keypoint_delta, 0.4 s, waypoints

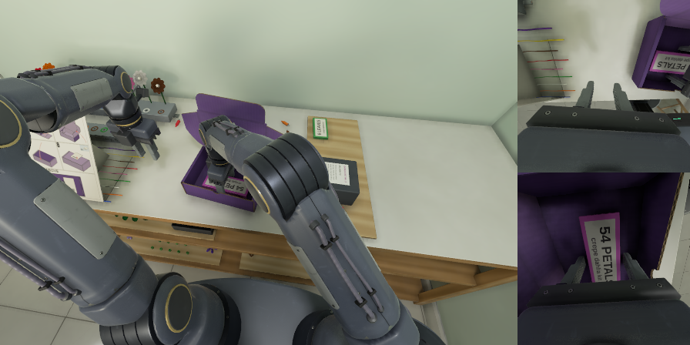R -102 625 423, 0 100 0, -29 0 -96, 71. L -316 507 444, 0 100 0, 96 0 -26, 36. Base. Camera 1403, 0 80 60, 100 0 0

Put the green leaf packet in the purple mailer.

R503408485497497507513502503 L500500500 B500500500
